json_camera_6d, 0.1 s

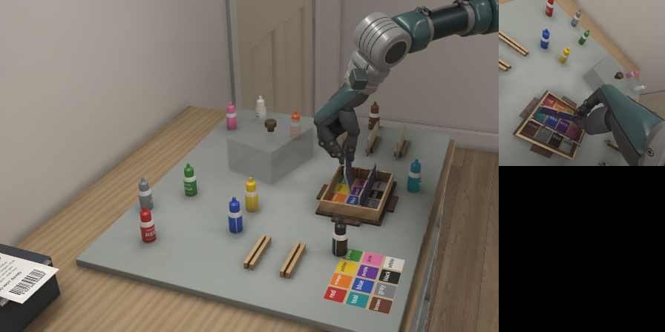R 173 -19 1059, 28 88 38, -87 7 49, 0, tips 13 39 124, 23 49 125, 6 54 125, -10 43 55, -22 42 51. Base. Camera 596, -5 -87 -48
{"arm": {"position": [0.173, -0.019, 1.059], "rotation": [-0.402, 0.472, -0.785, -0.871, 0.066, 0.486], "gripper": 0.000, "thumb": [0.013, 0.039, 0.124], "index": [0.023, 0.049, 0.125], "middle": [0.006, 0.054, 0.125], "ring": [-0.010, 0.043, 0.055], "little": [-0.022, 0.042, 0.051]}, "base": [0.000, 0.000, 0.000]}

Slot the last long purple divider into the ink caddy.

{"arm": {"position": [0.173, -0.019, 1.059], "rotation": [-0.433, 0.473, -0.768, -0.856, 0.050, 0.514], "gripper": 0.000, "thumb": [0.018, 0.062, 0.114], "index": [0.021, 0.042, 0.121], "middle": [0.005, 0.046, 0.121], "ring": [-0.010, 0.043, 0.055], "little": [-0.022, 0.041, 0.051]}, "base": [0.000, 0.000, 0.000]}
